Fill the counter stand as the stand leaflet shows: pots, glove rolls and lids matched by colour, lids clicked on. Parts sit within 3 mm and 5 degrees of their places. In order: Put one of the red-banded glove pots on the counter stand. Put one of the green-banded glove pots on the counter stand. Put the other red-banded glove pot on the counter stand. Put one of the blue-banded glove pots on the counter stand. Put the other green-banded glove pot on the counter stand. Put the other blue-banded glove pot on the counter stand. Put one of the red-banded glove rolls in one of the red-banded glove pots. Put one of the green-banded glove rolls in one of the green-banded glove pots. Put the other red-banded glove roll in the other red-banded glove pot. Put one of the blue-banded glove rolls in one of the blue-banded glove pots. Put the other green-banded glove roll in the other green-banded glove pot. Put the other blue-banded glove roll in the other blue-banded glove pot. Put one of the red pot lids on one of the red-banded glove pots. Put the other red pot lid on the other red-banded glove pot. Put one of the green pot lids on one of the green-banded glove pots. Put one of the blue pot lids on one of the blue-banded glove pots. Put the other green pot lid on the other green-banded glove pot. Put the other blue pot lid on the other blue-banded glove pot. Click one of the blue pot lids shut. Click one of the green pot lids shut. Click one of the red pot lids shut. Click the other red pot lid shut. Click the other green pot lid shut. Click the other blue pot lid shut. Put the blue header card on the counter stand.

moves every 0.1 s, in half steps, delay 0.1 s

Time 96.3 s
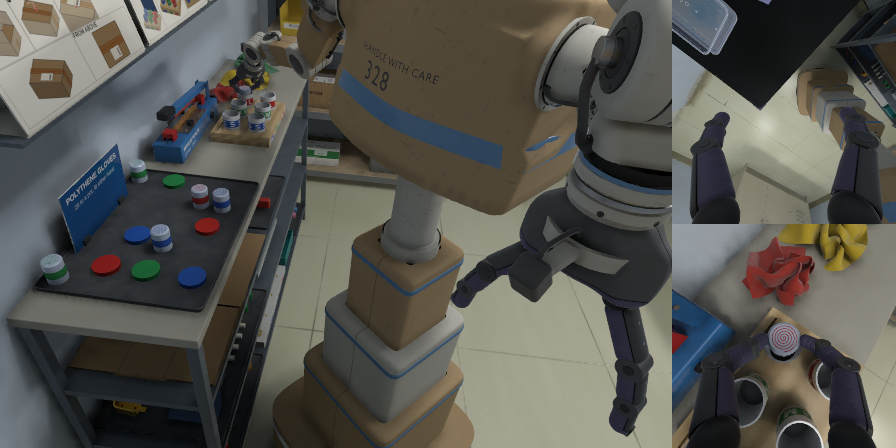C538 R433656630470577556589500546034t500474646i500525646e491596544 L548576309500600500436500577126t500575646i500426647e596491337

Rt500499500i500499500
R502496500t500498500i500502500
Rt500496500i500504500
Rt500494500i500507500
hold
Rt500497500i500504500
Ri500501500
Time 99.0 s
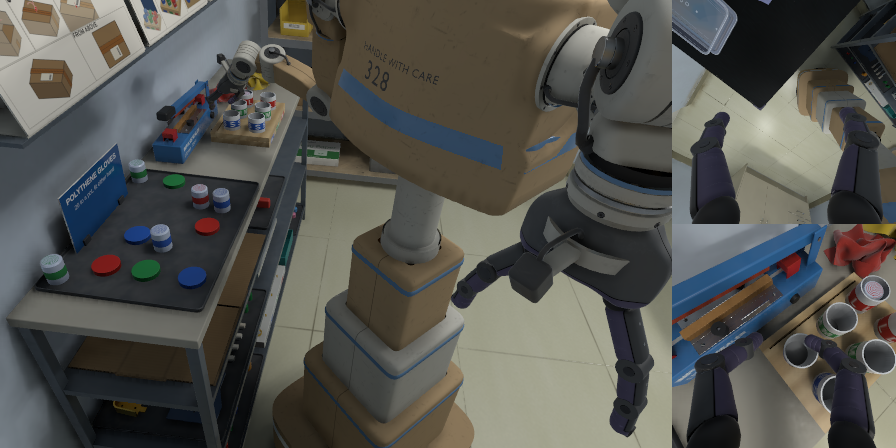C538 R422651578454577544569500573049t500467646i500532647e506614521 L548576309500600500436500577126t500575646i500426647e596491338

R479504399498474502500e518512467
R479506399498474502500
R479504397500472500500
R479504399500470500500
R479504399498468500500
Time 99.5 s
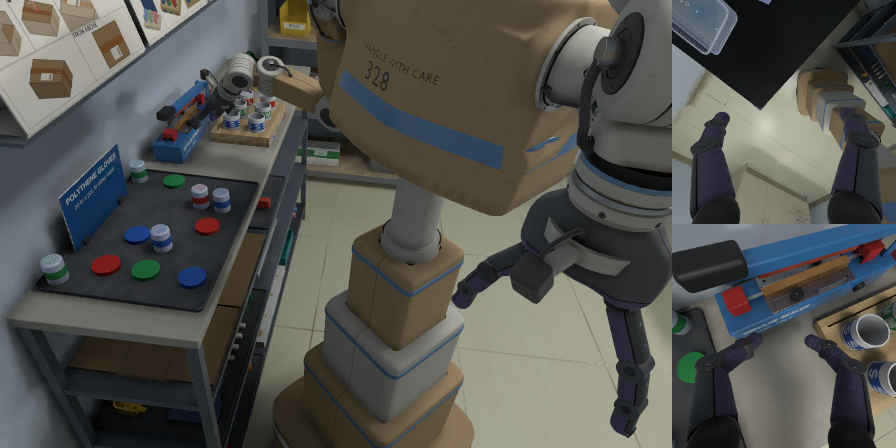C538 R416652553445577533551499586049t500467646i500532647e511616514 L548576309500600500436500577126t500575646i500426647e596491338

R477504399498468500500e501504482
R471504402498468500500e494502492
R463508406498468500500
R444508419498470502500
R427510434500472502500
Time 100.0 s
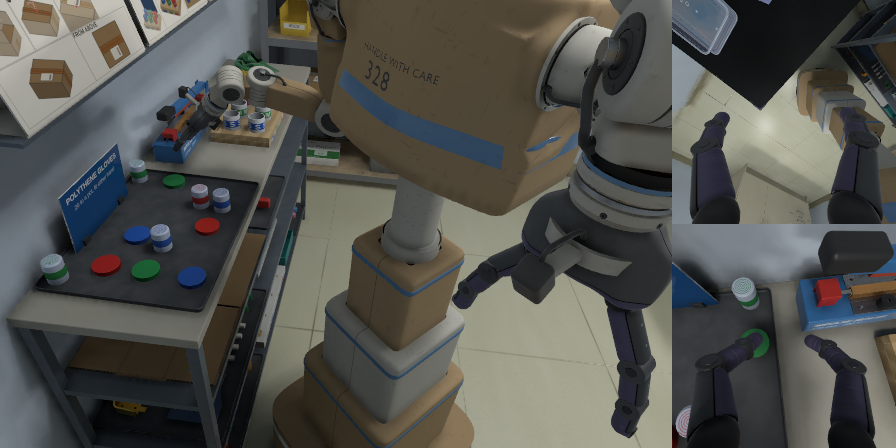C538 R405654523437577513520500598049t500467646i500532647e507618509 L548576309500600500436500577126t500575646i500426647e596490337

R412512455500478500500
R407510475498484500500e411490511
R420508490498490500500
R438504501500494500500
R462500504
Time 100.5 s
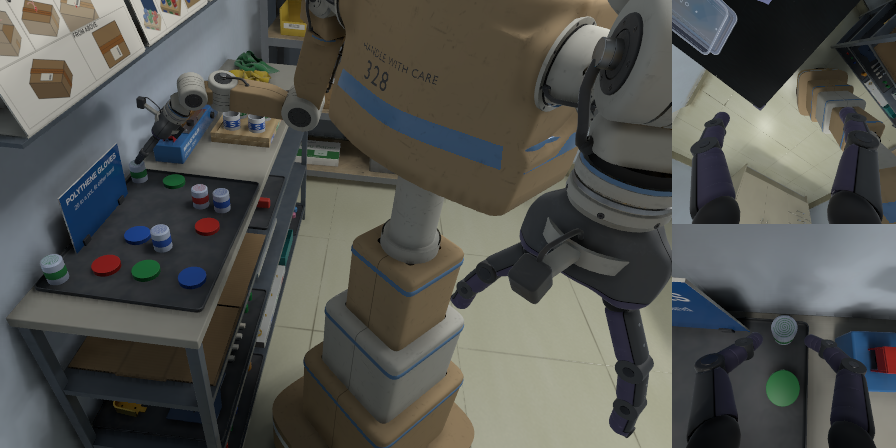C538 R383658516437577504507500600049t500467646i500532647e487615512 L548576309500600500436500577126t500575646i500426647e597490338

R482498503
R496496502
hold
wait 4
R502498502
hold
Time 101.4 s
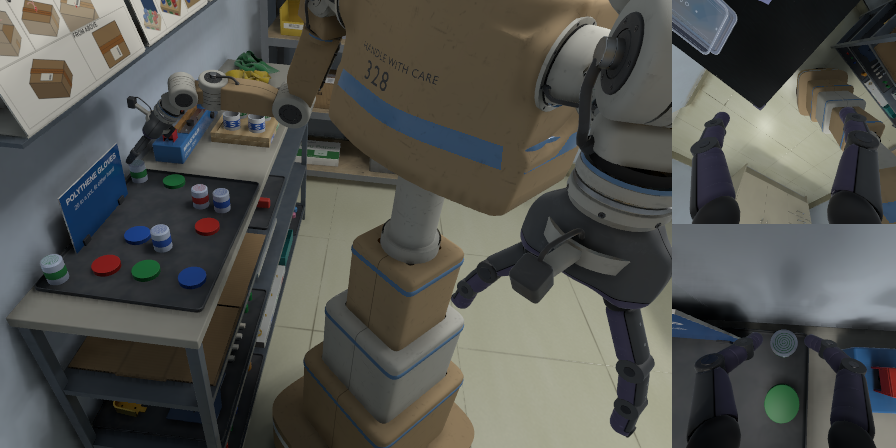C538 R380658516436577504507500600049t500467646i500532647e484614512 L548576309500600500436500577126t500575646i500426647e597490338

hold
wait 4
R502514500
R502530500
R502532502
R504524502t500505500i500495500
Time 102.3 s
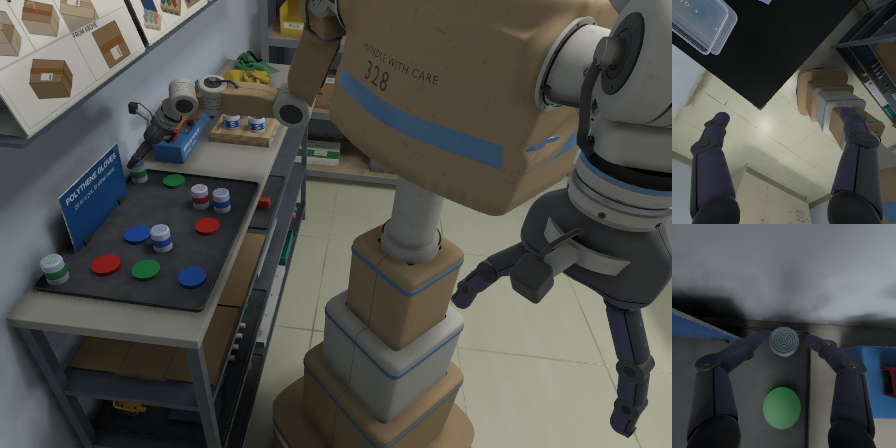C538 R380663516437577504507500600049t500467646i500532647e484614512 L548576309500600500436500577126t500575646i500426647e597490338

R504512500
R502504498t500505500i500495500
Rt500505500i500495500
Rt500505500i500495500
Rt500505500i500499500
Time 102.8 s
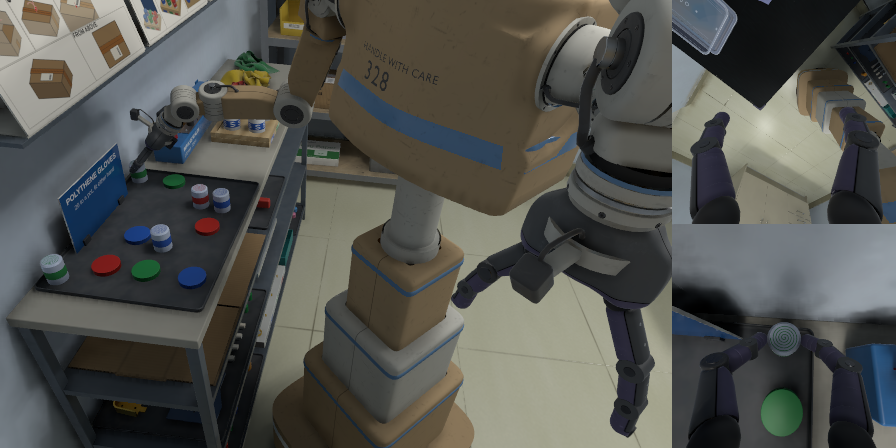C538 R380666516436577504507500600037t500473646i500527647e484614512 L548576309500600500436500577126t500575646i500426647e597490338

Rt500503499i500494498
Rt500507497i500487496
Rt500510496i500481494
Ri500483495
Rt500511497
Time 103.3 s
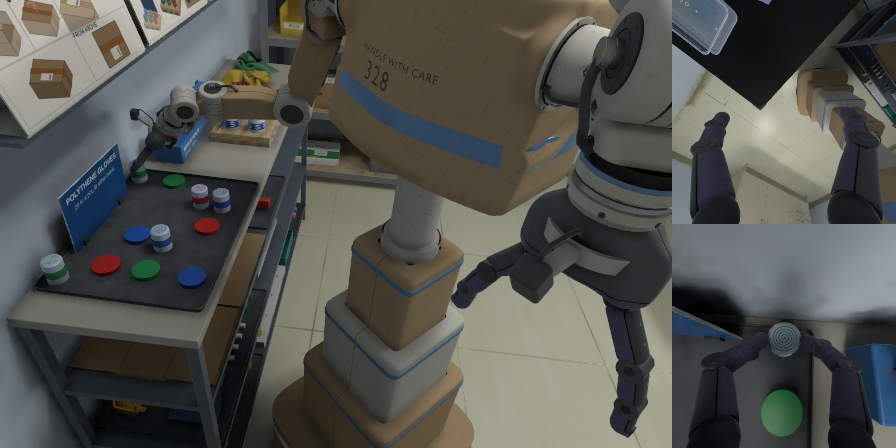C538 R380666516436577504507500600034t500475645i500525646e484614512 L548576309500600500436500577126t500575646i500426647e597490338

R504496502
R516490501
R530484500
R548476501500502500500
R566468507500506500500e560510501
R581462518500508500500e570510500
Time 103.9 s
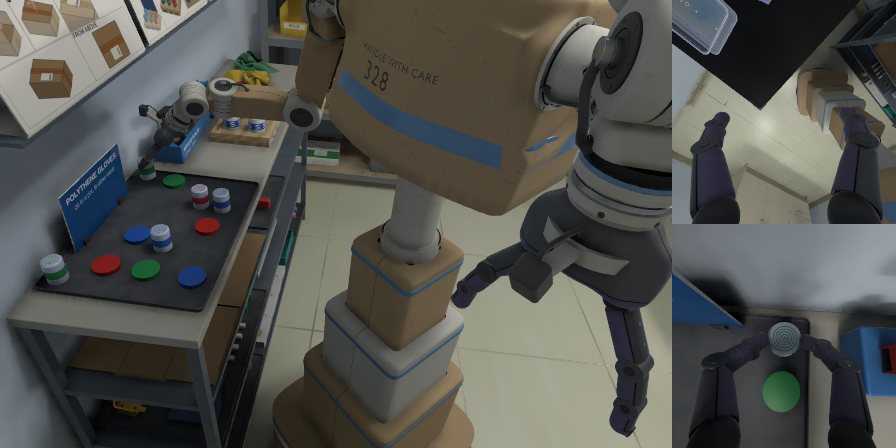C538 R388662516436577505508500600034t500475646i500525646e490616512 L548576309500600500436500577126t500575646i500426647e597490338

R584458533500512500500e569508492
R580460548500518500500e557504487
R571462562498522500500e543502488
R558468575498526500500
R545474587500528500500
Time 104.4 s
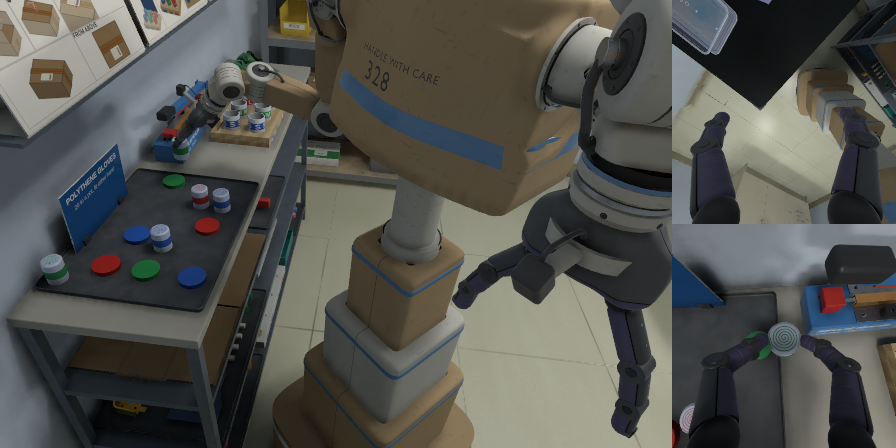C538 R409651528437577515523501597034t500475646i500525646e508618510 L548576309500600500436500577126t500575646i500426647e596490338

R537476594500528498500
R531478598500528498500
R527480600500528500500
R525480599500528500500
R525480599502526498500e484490537
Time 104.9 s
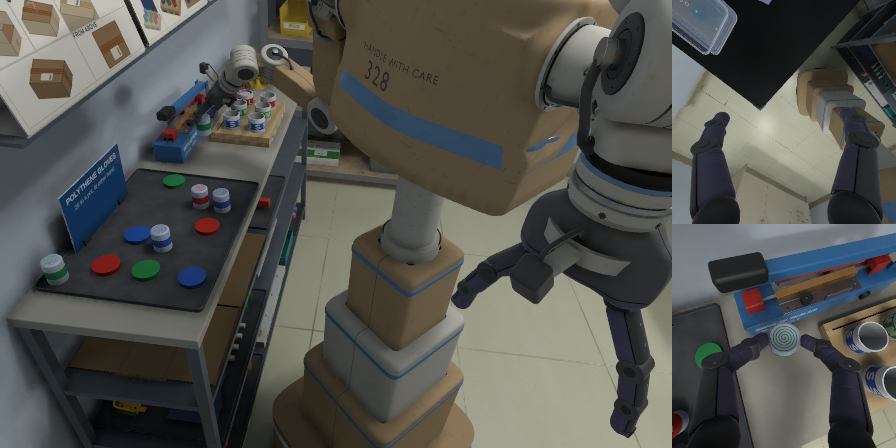C538 R418646555443577530548501588034t500475646i500525646e506617512 L548576309500600500436500577126t500575646i500426647e596491337

R525480597502524498500e488486541
R527478598500524500500e486484539
R525478595500522500500e488482541
R525480595502522500500e492480546
R527482600502522500500e493478548
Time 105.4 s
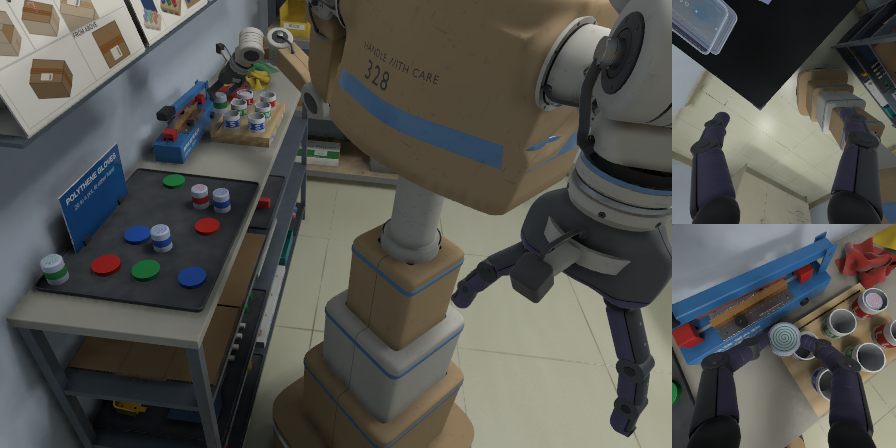C538 R425641585453577543567501574034t500475646i500525646e501612525 L548576309500600500436500577126t500575646i500426647e596491337

R527486598500520500500e497472548
R525490595500518500500
R520502577502512500500
R517512555502510500500
R513512529
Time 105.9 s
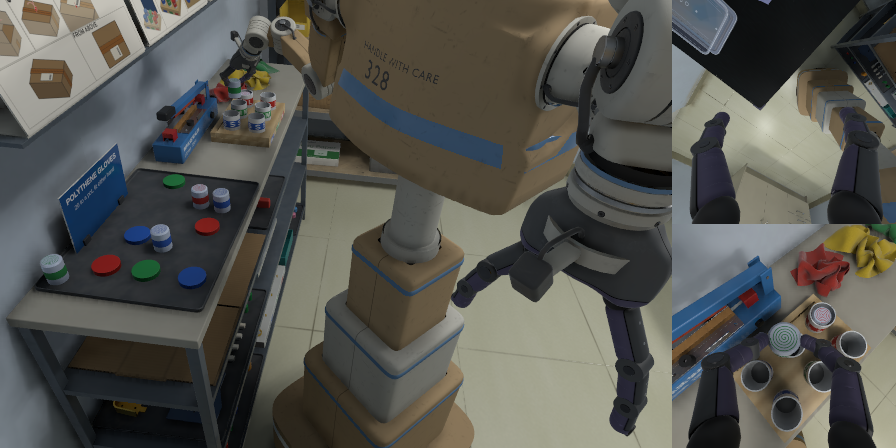C538 R430641606459577548577501564034t500475646i500525646e501606535 L548576309500600500436500577126t500575646i500426647e596490337

R508510508
R504506502
hold
hold
hold
hold
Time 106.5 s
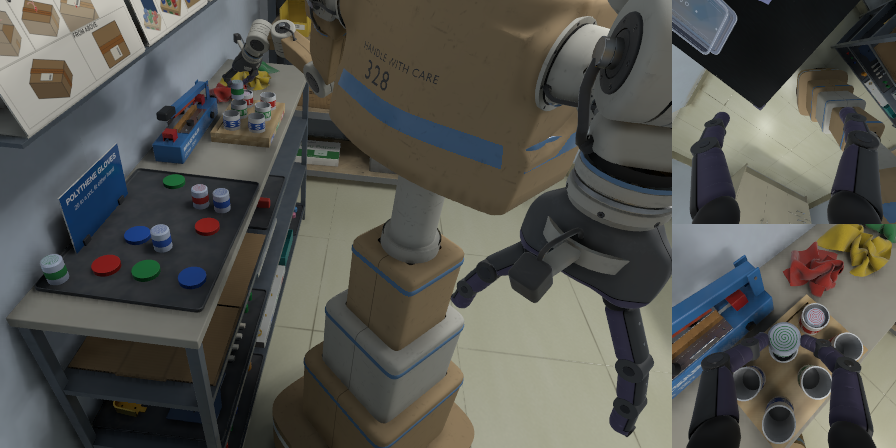C538 R431643609460577549578501563034t500475646i500525646e502605537 L548576309500600500436500577126t500575646i500426647e596490337

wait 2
R502510498
R502524498
R502538500
R502544500
R504540500
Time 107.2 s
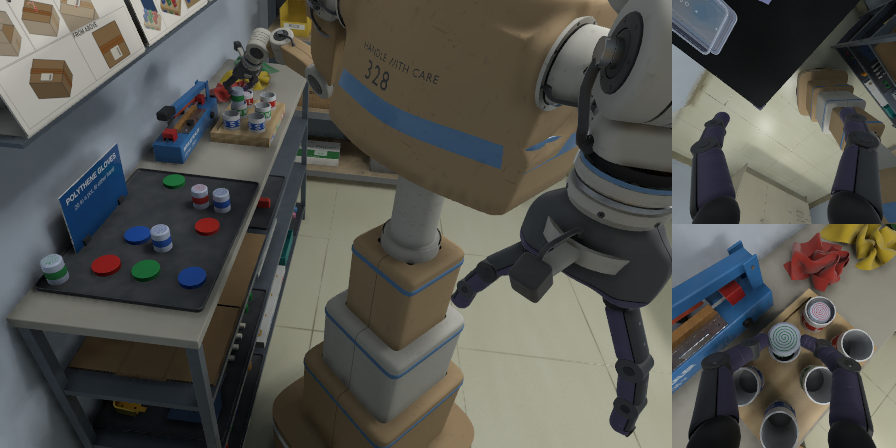C538 R431651609460577549578501563034t500475646i500525646e503605536 L548576309500600500436500577126t500575646i500426647e596490337

R504530500
R504514498
R504502498
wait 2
Rt500505499i500492498
Rt500499500i500499500
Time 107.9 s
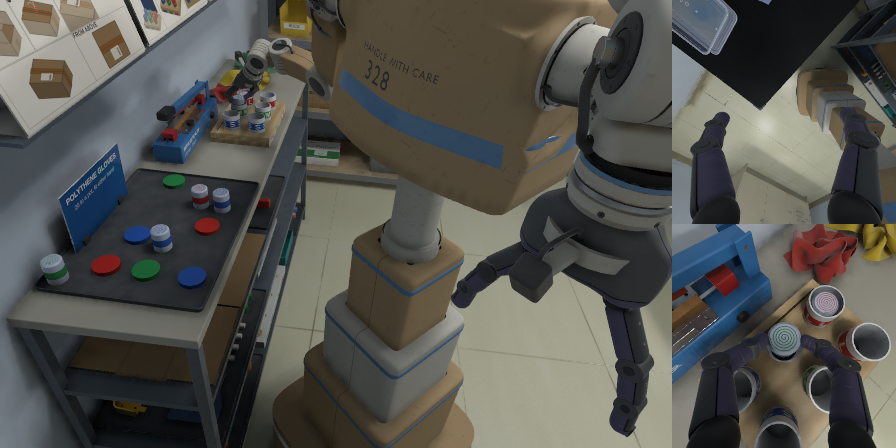C538 R431656609460577549578501563035t500474646i500526646e504606535 L548576309500600500436500577126t500575646i500426647e596490337

Rt500498500i500502500
Rt500496500i500504500
Rt500495500i500506500
Rt500495500
hold
hold
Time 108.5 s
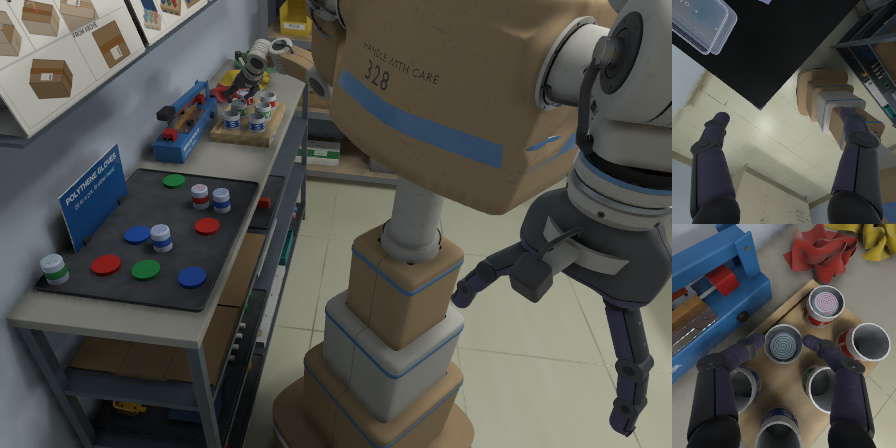C538 R431656609460577549578501563047t500468646i500531646e504606535 L548576309500600500436500577126t500575646i500426647e596490337

R502496500
R502494500
R502490500
R502486500
R502486500e504496506
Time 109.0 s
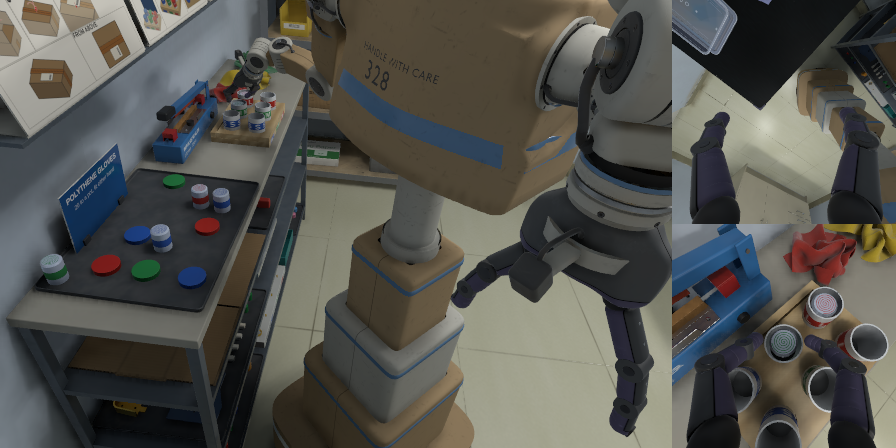C538 R431655609460577549578500563048t500467646i500532646e504606535 L548576309500600500436500577126t500575646i500426647e596490337

hold
hold
hold
Rt500512500i500488500
hold
Rt500512500i500488500
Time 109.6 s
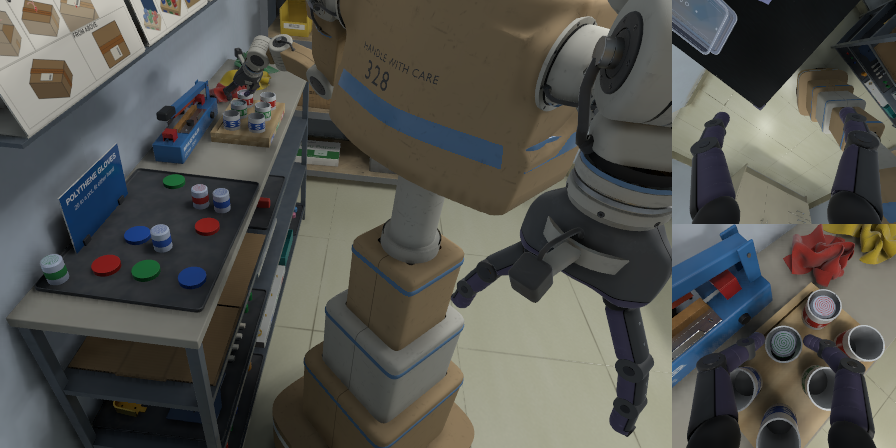C538 R431654609460577549578500563039t500472646i500528647e504605536 L548576309500600500436500577126t500575646i500426647e596491337

Rt500512500i500488500
Rt500503500i500497500
Rt500504499i500493498
Rt500504500i500495500
Ri500496500
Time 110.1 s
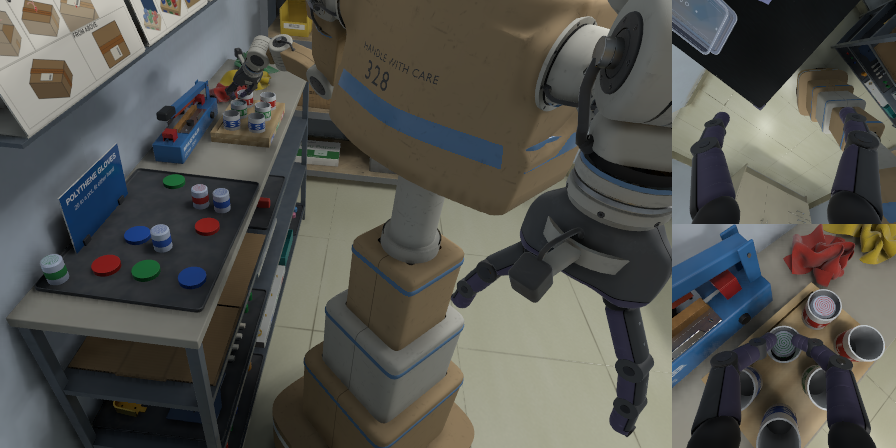C538 R431654609460577549578501563013t500485645i500514646e504605536 L548576309500600500436500577126t500575646i500426647e596491337

Ri500497501
Rt500503499i500496499
Rt500507497i500489496
Rt500502499i500497499
R500502504t500498501i500502501
R495510510
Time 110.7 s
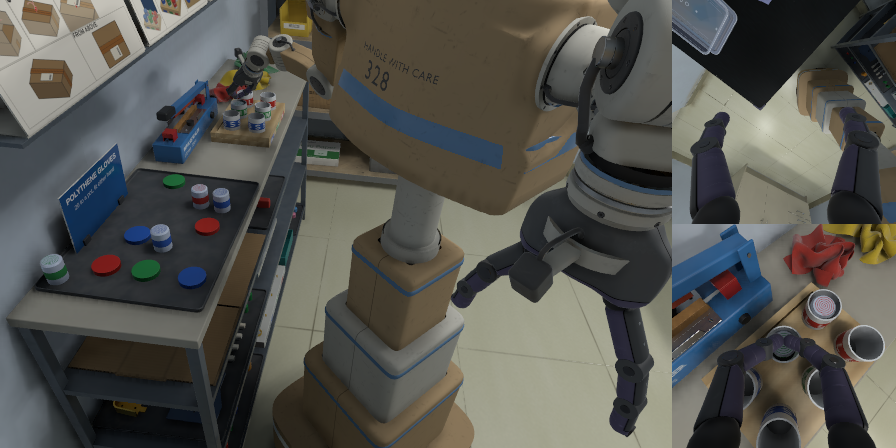C538 R431654609460577549578501563000t500492644i500506644e504605536 L548576309500600500436500577126t500575646i500426647e596491337

R493514510
R496514506
R502508500
R504502498
hold
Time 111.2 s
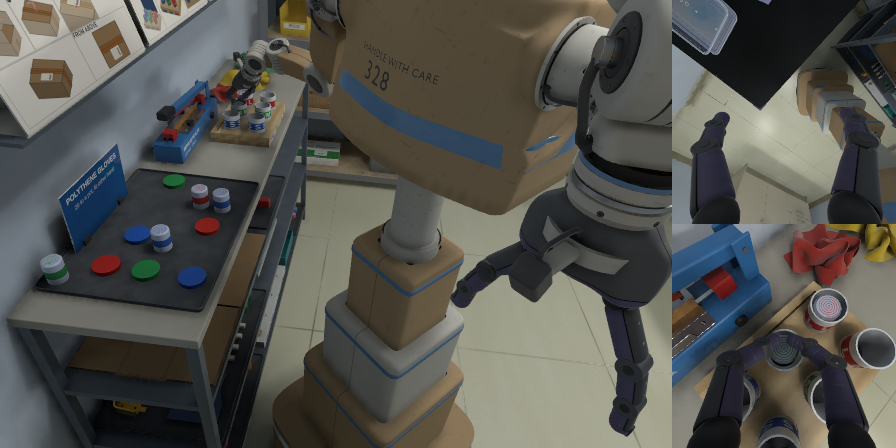C538 R429657610460577549578501563006t500488646i500511646e502605537 L548576309500600500436500577126t500575646i500426647e596491337

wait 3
R502500500
hold
hold
Rt500500501
R504500500
hold
hold
R504502500
R504500500
R504496500t500499500
R504490500
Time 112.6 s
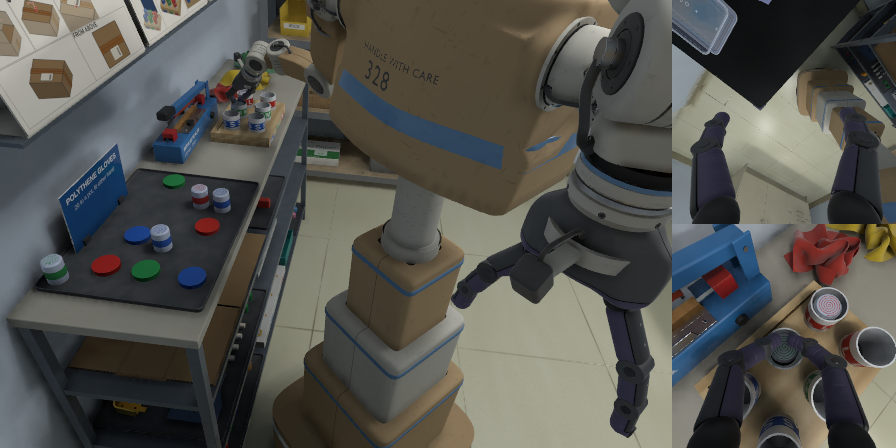C538 R430657610459577550578501563005t500489646i500511646e502605537 L548576309500600500436500577126t500575646i500426647e596491337

R502484500
R502480500
R502484500
hold
hold
